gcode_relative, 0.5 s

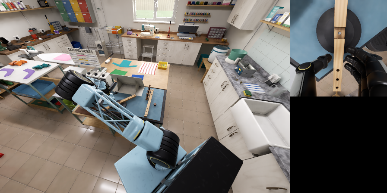R 771 32 78, -3 -6 -100, -100 8 2, 41, tips 0 -33 175, 30 31 178, 0 31 178, -30 31 178. Base. Camera 4 155 947, 54 -41 -73, -61 -79 0

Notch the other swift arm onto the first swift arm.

G91 G1 X-31.5 Y-49.9 Z52.4 A0.8 B-0.3 C8.4 S41.6
